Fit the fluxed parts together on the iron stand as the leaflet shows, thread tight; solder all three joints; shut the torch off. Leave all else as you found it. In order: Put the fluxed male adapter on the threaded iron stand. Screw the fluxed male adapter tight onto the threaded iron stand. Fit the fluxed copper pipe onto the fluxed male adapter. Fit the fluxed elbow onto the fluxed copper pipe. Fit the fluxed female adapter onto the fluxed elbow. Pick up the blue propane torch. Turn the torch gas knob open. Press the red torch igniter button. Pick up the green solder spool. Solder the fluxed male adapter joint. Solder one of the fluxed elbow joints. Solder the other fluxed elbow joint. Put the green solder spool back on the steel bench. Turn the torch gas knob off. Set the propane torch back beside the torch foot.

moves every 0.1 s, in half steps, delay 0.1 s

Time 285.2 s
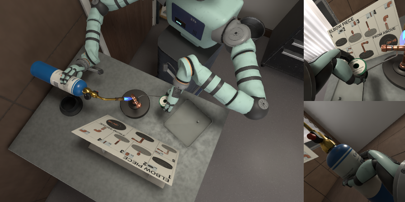C571 R410685333465511407496401490064t512503604i518582606m504578606e432693449 L514698317471596505516500599049t513492604i517431605m504431605e594667302

hold
hold
hold
hold
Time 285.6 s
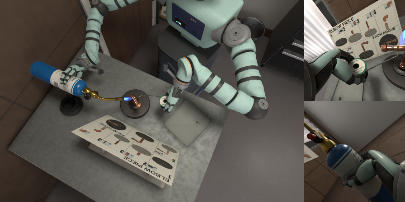C571 R410685333465511407496401490064t513503604i518582606m504578606e432693449 L514698317471596505516500599049t513492604i517431605m504431605e594667302

hold
hold
hold
hold
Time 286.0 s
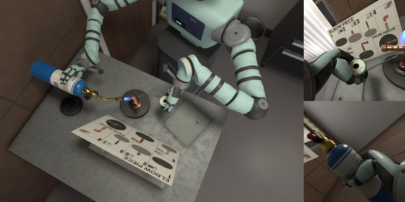C571 R410685333465511407496401490064t513503604i518582606m504578606e432693449 L514698317471596505516500599049t513492604i517431605m504431605e594667302

hold
hold
hold
hold
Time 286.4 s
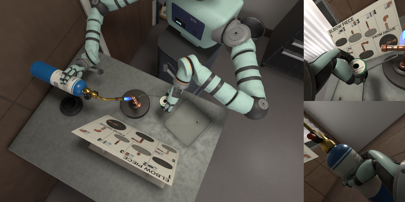C571 R410685333465511407496401490064t513503604i518582606m504578606e432693449 L514698317471596505516500599049t513492604i517431605m504431605e594667302

hold
hold
hold
hold
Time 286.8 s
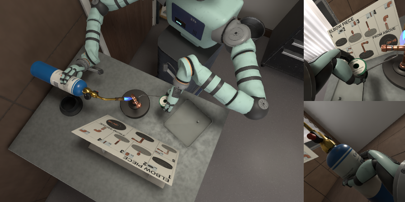C571 R410685333465511407496401490064t513503604i518582606m504578606e432693449 L514698317471596505516500599049t513492604i517431605m504431605e594667302

hold
hold
Rt504545490
hold
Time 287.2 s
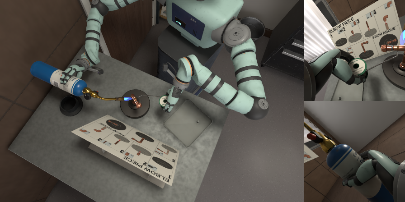C571 R410685333465511407496401490064t513503604i518582606m504578606e432693449 L514698317471596505516500599049t513492604i517431605m504431605e594667302

L501496502
L495496498
L492496496
L493496498
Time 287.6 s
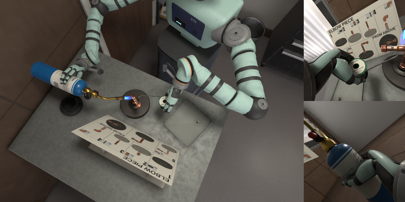C571 R410685333465511407496401490065t514503604i518582606m504577606e432693449 L513699316471596505516500599049t513492604i517431605m504431605e594668302

L496496499
Rt501545490 L497496499
L500496500
L498496501
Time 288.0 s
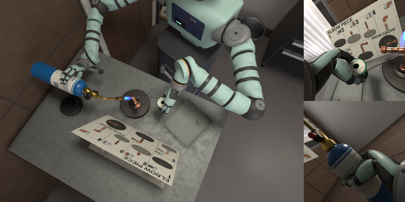C571 R410685333465511407496401490065t514503604i518582606m504577606e432693449 L511699315471596505516500599049t512492604i517431605m504431605e592669302

L498494501
hold
hold
hold
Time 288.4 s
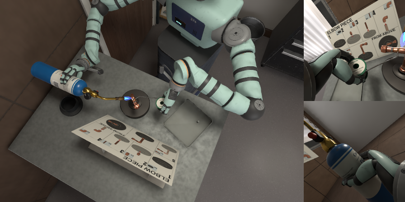C571 R410685333465511407496401490065t514503604i518582606m504577606e432693449 L510699315471596505516500599049t512492604i517431605m504431605e592669302

hold
hold
hold
hold
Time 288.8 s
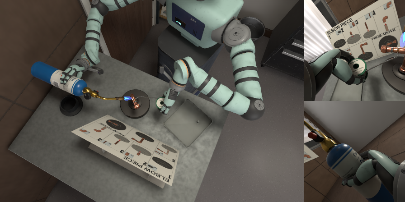C571 R410685333465511407496401490065t514503604i518582606m504577606e432693449 L510699315471596505516500599049t512492604i517431605m504431605e592669302

hold
Lt504464491i500523495m500512498
Rt500545490
hold
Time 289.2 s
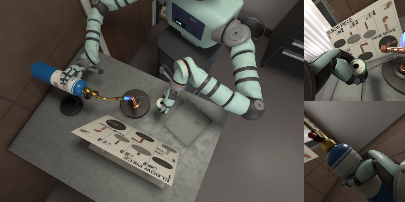C571 R410685333465511407496401490065t514503604i518582606m504577606e432693449 L510699315471596505516500599049t512492604i517431605m504431605e592669302

hold
hold
hold
hold
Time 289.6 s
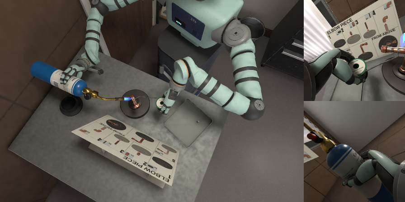C571 R410685333465511407496401490064t513503604i518582606m504578606e432693449 L510699315471596505516500599049t512492604i518431605m503431605e592669302

hold
hold
hold
hold
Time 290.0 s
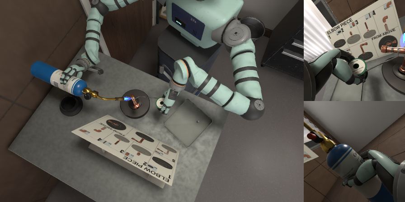C571 R410685333465511407496401490064t513503604i518582606m504578606e432693449 L510699315471596505516500599049t512492604i518431605m503431605e592669302

Lt505464491
hold
hold
hold
